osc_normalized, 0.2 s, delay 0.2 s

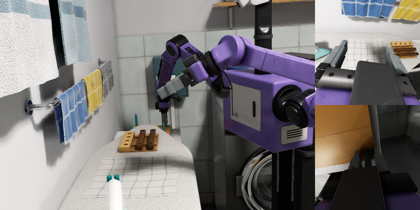R 190 -703 50, 1 0 -100, -39 -92 0, 33. L 500 191 420, 72 -51 -47, -57 -82 0, 94. Base. Camera 852 1120 612, -32 -92 -23, -94 34 -7

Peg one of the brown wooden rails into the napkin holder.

[0.000, -0.002, 0.234, 0.000, 0.000, 0.000, 0.30, 0.000, 0.000, 0.000, 0.000, 0.000, 0.000, -1.00, 0.000, 0.000, 0.000]
